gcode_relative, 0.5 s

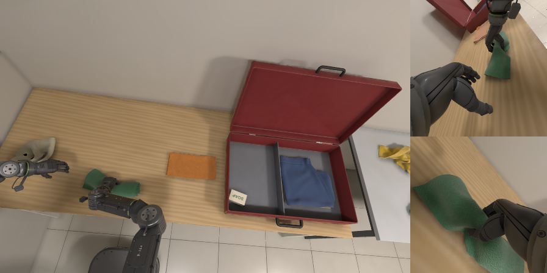R 516 49 808, 0 0 -100, 100 8 0, 15, tips 16 25 105, 17 54 106, 3 52 105, -11 50 102, -23 48 92. L 531 265 903, 4 -6 -100, -47 88 -7, 64, tips 12 -1 104, 18 -78 105, 3 -78 105, -11 -78 102, -23 -79 90. Base. Camera 277 -328 1965, 45 -7 -89, 7 -99 12

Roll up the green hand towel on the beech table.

T1 G91 G1 X10.2 Y-0.1 Z0.7 A-0.1 B0.1 C1.5 S26.3
T1 M100 (thumb) -3.3 -26.0 6.3
T1 M100 (index) 1.0 17.8 2.3
T1 M100 (middle) -0.3 13.1 1.8
T1 M100 (ring) -0.2 11.6 0.8
T1 M100 (little) 0.3 11.3 -0.5
